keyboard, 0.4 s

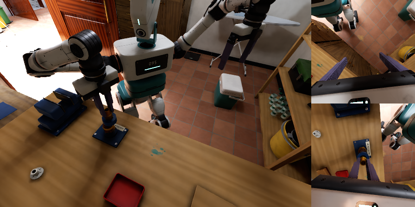R -169 430 356, 0 100 0, 66 0 75, 24. L 367 340 589, 0 100 0, 88 0 47, 128. Base. Camera 606, 3 73 68, 100 -4 0

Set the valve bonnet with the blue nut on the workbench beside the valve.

R> d68 f24 s24 e16 x24
